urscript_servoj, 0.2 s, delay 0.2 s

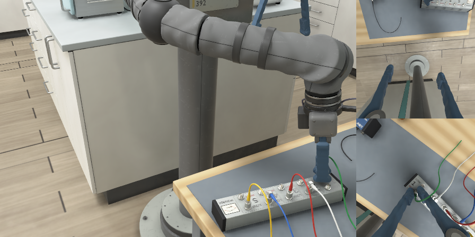R joints 85 15 -91 56 -118 89 -32, 701 -84 55, 12 13 -98, 72 -69 0, 10. L joints 113 19 -92 106 -102 109 -142, 416 2 262, 0 0 -100, -24 -97 0, 124. Camera 1103 -607 546, -77 37 -52, 43 90 -1
servoj([1.4765, 0.2681, -1.5844, 0.9748, -2.0636, 1.5617, -0.5600]) # right
rq_move(234) # right
servoj([1.9720, 0.3376, -1.6019, 1.8580, -1.7877, 1.8979, -2.4791]) # left
rq_move(0) # left

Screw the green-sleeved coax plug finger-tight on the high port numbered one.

servoj([1.4756, 0.2403, -1.5845, 1.0120, -2.2262, 1.6238, 0.2050]) # right
rq_move(255) # right
